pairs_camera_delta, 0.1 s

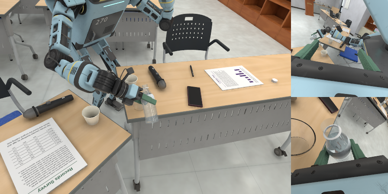R 15 23 772, 81 38 45, 53 -12 -84, 54. L 23 -605 1002, -44 67 -60, -89 -38 24, 110. Camera 1365, 7 -74 -67

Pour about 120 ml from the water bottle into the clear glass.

R: position x=-1 y=+6 z=+9 rotation rx=-5.4 ry=+1.5 rz=-2.2 grip=-2 | L: position x=+0 y=+0 z=+0
